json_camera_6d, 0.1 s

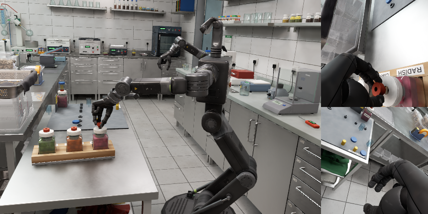R 29 -288 2131, -5 96 26, -100 -6 3, 30, tips 15 25 125, 24 69 126, 6 69 125, -10 40 66, -21 39 60. L -277 74 1305, -30 95 4, 73 25 -63, 16, tips 14 -29 124, 24 -61 126, 6 -59 125, -10 -43 56, -22 -42 51. Base. Camera 585, 5 -96 -26
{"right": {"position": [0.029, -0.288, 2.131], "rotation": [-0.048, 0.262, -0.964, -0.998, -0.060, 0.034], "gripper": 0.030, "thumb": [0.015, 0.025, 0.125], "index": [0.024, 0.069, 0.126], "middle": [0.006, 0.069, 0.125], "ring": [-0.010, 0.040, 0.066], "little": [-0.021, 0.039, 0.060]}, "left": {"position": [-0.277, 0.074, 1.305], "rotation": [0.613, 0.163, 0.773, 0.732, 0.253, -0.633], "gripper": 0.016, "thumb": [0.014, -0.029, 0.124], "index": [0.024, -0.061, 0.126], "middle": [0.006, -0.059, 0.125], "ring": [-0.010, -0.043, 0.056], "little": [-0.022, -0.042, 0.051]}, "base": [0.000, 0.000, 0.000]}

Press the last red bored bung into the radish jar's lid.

{"right": {"position": [0.030, -0.288, 2.131], "rotation": [-0.048, 0.261, -0.964, -0.998, -0.060, 0.034], "gripper": 0.030, "thumb": [0.015, 0.024, 0.125], "index": [0.024, 0.069, 0.126], "middle": [0.006, 0.070, 0.125], "ring": [-0.010, 0.041, 0.065], "little": [-0.021, 0.039, 0.060]}, "left": {"position": [-0.276, 0.069, 1.304], "rotation": [0.613, 0.162, 0.773, 0.732, 0.251, -0.633], "gripper": 0.001, "thumb": [0.017, -0.039, 0.122], "index": [0.023, -0.053, 0.123], "middle": [0.006, -0.058, 0.125], "ring": [-0.010, -0.043, 0.055], "little": [-0.021, -0.042, 0.051]}, "base": [0.000, 0.000, 0.000]}
